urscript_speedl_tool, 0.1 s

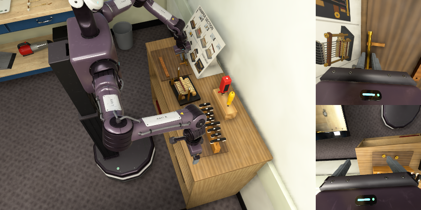R 107 1017 416, 0 100 0, -26 0 96, 110. L 132 1199 1190, 16 99 4, -96 17 -24, 18. Base. Camera 1229, -4 83 55, 100 4 0

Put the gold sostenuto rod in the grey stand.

speedl(in_tool([0.000, 0.000, 0.000, 0.00, 0.00, 0.00]), a=5) # right
rq_move(0) # right
speedl(in_tool([-0.001, -0.005, 0.009, -0.03, 0.00, 0.00]), a=5) # left
rq_move(255) # left
set_base([0.000, 0.000, 0.00])
